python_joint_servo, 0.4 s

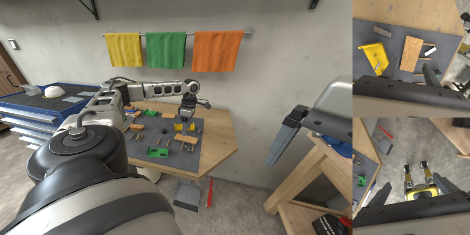R joints 120 10 -79 103 -57 98 -81, 278 29 281, 0 0 -100, 0 -100 0, 110. L joints 84 77 -86 94 96 -94 -37, 388 426 66, -13 -9 -99, -80 -58 16, 62. Torso joints 414. Base. Head 56 32. Camera 90 74 429, 47 70 -54, 83 -56 0
right.servo_j([2.096, 0.173, -1.371, 1.803, -0.995, 1.708, -1.418])
right.gripper.move(0.110)
left.servo_j([1.466, 1.353, -1.498, 1.643, 1.670, -1.641, -0.653])
left.gripper.move(0.062)
torso.move(0.414)
base.move(0.000, 0.000, 0.000)
head.move(0.977, 0.566)

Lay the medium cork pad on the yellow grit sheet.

right.servo_j([2.092, 0.174, -1.374, 1.809, -0.999, 1.703, -1.416])
left.servo_j([1.477, 1.340, -1.540, 1.643, 1.667, -1.609, -0.662])
torso.move(0.417)
